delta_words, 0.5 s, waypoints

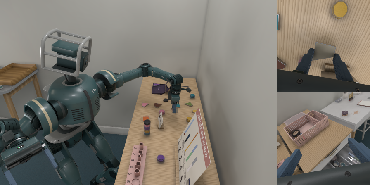R -329 559 440, 64 46 -61, -69 0 -72, 110. L 223 750 1098, 1 100 0, -11 0 -99, 46. Base. Camera 831, 0 50 87, 100 1 0

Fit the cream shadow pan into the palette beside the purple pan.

R right 0 L left 46 up 3 away 143 cw 32 close 4 B500500500
